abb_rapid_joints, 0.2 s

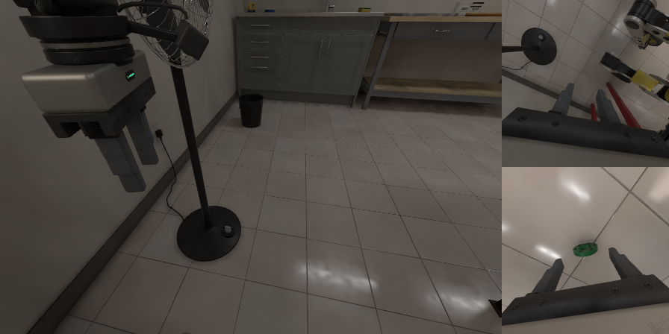R joints 17 52 -106 64 -160 11 -143, 116 -412 82, 0 0 -100, -68 73 0, 85. L joints 125 52 -87 123 -55 103 -1, 300 180 748, 0 0 -100, -97 -24 0, 42. Torso joints 14. Base. Head 9 37. Camera 126 14 900, 79 13 -61, 16 -99 0
T_ROB_R: MoveAbsJ [17.0,52.3,-106.5,64.2,-159.9,10.8,-142.6], vmax, fine, tool0;
T_ROB_R: g_MoveTo 84.7;
T_ROB_L: MoveAbsJ [124.6,52.2,-87.0,122.7,-55.0,103.0,-0.7], vmax, fine, tool0;
T_ROB_L: g_MoveTo 42.5;
Set_torso [13.5];
Set_base [0.0,0.0,0.0];
Set_head [9.3,37.3];

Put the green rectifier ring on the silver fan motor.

T_ROB_R: MoveAbsJ [16.9,47.1,-109.0,56.0,-156.8,7.2,-142.0], vmax, fine, tool0;
T_ROB_R: g_MoveTo 82.6;
Set_base [0.1,0.0,0.0];
